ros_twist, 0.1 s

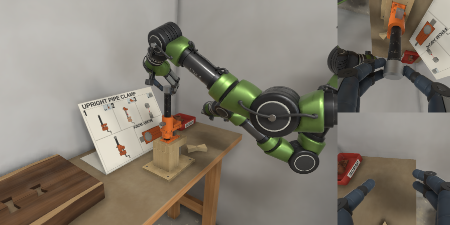R 473 -463 160, -27 -80 -53, -95 32 -1, 66, tips 0 -42 146, 12 41 147, -12 41 147. L 694 -239 340, -25 -56 -79, 92 -40 -1, 27, tips 0 23 145, 12 -22 146, -12 -21 146. Base. Camera 611 558 528, 9 -94 -33, -100 -10 1

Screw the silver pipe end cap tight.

right_twist: {linear: {x: 0.000, y: 0.000, z: 0.000}, angular: {x: 0.00, y: 0.00, z: 0.00}}
right_gripper: {position: 0.066}
right_thumb: {thumb_x: 0.000, thumb_y: 0.000, thumb_z: 0.000}
right_index: {index_x: 0.000, index_y: 0.000, index_z: 0.000}
right_middle: {middle_x: 0.000, middle_y: 0.000, middle_z: 0.000}
left_twist: {linear: {x: 0.000, y: 0.000, z: 0.000}, angular: {x: 0.02, y: 0.02, z: -0.06}}
left_gripper: {position: 0.012}
left_thumb: {thumb_x: 0.000, thumb_y: 0.000, thumb_z: 0.000}
left_index: {index_x: 0.000, index_y: -0.010, index_z: 0.000}
left_middle: {middle_x: 0.000, middle_y: -0.010, middle_z: 0.000}
cmd_vel: {linear: {x: 0.000, y: 0.000}, angular: {z: 0.00}}
